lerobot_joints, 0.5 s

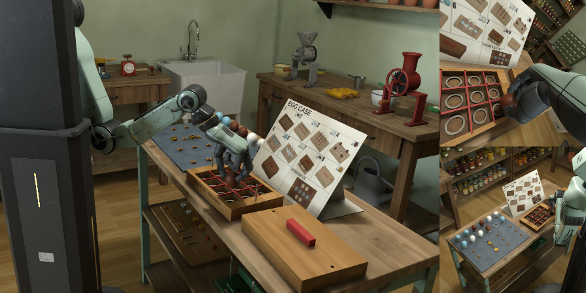R joints 107 16 110 4 -89 -5, -53 -552 122, 1 0 -100, -18 -98 0, 29, tips 20 32 148, 31 81 150, 8 80 149, -14 52 67. Torso joints 709. Base. Camera -1223 -587 674, 93 6 -37, 8 -100 4
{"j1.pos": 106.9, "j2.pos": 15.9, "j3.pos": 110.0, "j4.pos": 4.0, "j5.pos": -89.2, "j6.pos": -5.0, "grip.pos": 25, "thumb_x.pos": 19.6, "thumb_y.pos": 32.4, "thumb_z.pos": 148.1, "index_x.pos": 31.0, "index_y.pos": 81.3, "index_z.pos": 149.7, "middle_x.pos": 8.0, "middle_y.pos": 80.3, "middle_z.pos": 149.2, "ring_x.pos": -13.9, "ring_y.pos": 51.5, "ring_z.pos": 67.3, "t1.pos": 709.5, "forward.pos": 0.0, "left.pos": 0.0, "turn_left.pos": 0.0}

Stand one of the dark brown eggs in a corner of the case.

{"j1.pos": 107.4, "j2.pos": 14.5, "j3.pos": 107.6, "j4.pos": 4.0, "j5.pos": -85.3, "j6.pos": -5.5, "grip.pos": 13, "thumb_x.pos": 20.6, "thumb_y.pos": 41.4, "thumb_z.pos": 146.1, "index_x.pos": 30.0, "index_y.pos": 75.2, "index_z.pos": 148.7, "middle_x.pos": 8.0, "middle_y.pos": 76.3, "middle_z.pos": 148.2, "ring_x.pos": -13.8, "ring_y.pos": 50.8, "ring_z.pos": 67.8, "t1.pos": 709.5, "forward.pos": 0.2, "left.pos": 0.0, "turn_left.pos": 0.0}
